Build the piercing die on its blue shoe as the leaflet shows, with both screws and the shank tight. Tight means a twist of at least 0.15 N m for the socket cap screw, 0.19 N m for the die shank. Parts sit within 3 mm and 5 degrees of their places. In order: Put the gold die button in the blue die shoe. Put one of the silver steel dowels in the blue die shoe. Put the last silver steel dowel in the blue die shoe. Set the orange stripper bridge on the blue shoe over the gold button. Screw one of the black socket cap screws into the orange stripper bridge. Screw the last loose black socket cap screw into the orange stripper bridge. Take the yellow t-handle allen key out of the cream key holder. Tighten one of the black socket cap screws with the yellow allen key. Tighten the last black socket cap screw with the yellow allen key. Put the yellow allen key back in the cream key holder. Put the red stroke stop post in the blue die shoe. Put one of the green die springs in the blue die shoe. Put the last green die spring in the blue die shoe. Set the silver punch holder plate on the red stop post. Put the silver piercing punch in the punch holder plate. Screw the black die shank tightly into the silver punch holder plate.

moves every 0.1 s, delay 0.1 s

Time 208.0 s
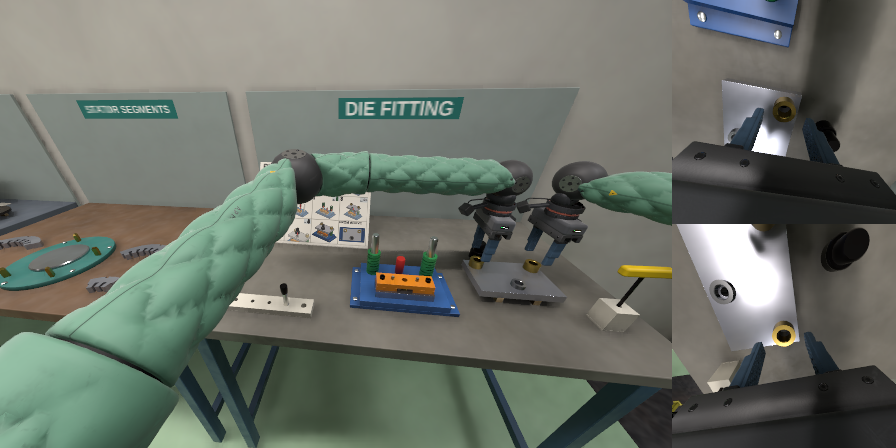C529 R638595372500600500505500600055e686538254 L600596376500600500514500599056e474534363

L499498499
hold
hold
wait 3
R499502499 L498503500
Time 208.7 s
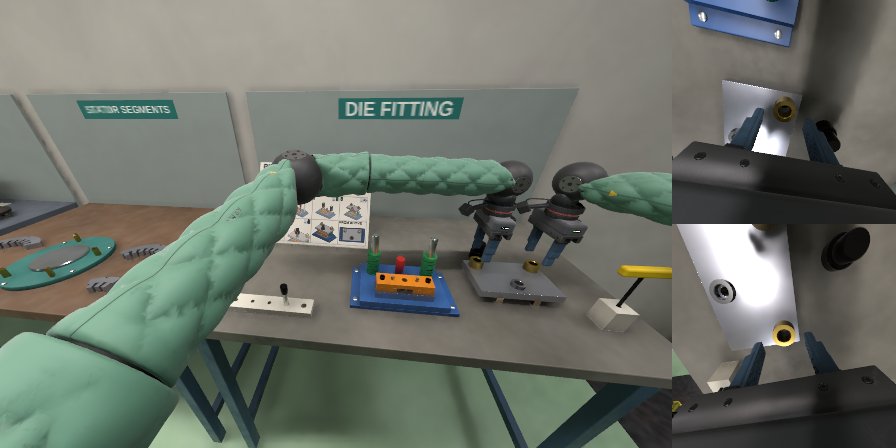C529 R638596372500600500505500600055e686537254 L600596376500600500515500599056e474534363

R498507499 L498508500
R498513499 L498514500
R498517500 L498517499
R499516499 L499516499
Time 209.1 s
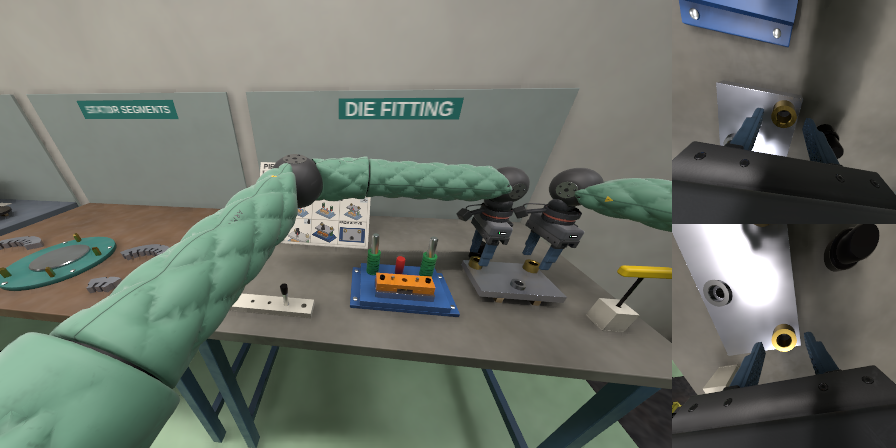C529 R637600372500600500505500600055e686539254 L600600376500600500515500599056e474537364

R499513499 L499512499
R499507499 L499507499
R498504499 L498504499
hold
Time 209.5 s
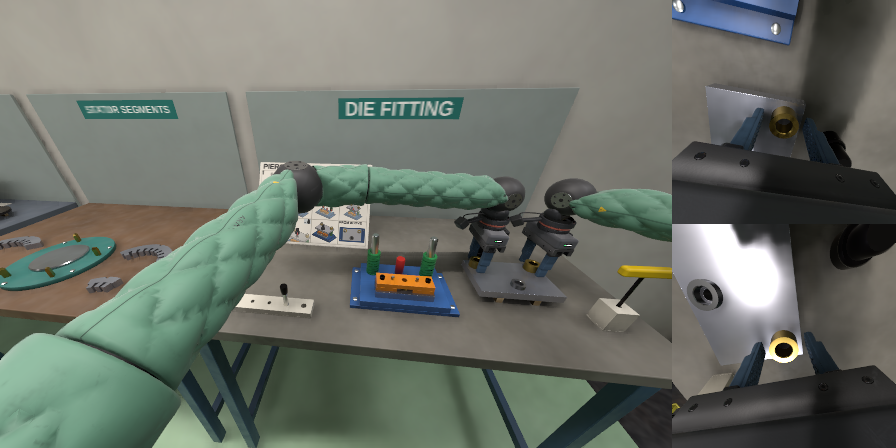C529 R637606372500600500505500600055e686541255 L600606376500600500515500599056e474540364

hold
R499498499500500500460 L499499499500500500460
R499498499500500500460 L499499499500500500460
R499498499500500499460 L499498499500500500460
